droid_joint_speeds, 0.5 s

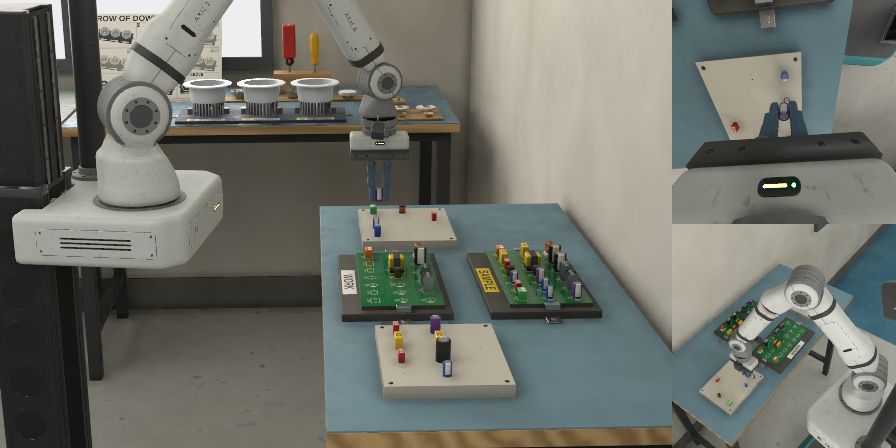R joints -29 32 117 0 31 110, 468 225 94, 0 0 -100, -99 -16 0, 14. Torso joints 546. Base. Camera 670 -1866 680, -13 95 -29, 99 13 -1

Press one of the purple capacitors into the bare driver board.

[0.52, -0.05, 0.11, 0.00, -0.06, -0.52, 1.00, 0.000, 0.000, 0.000, 0.000]
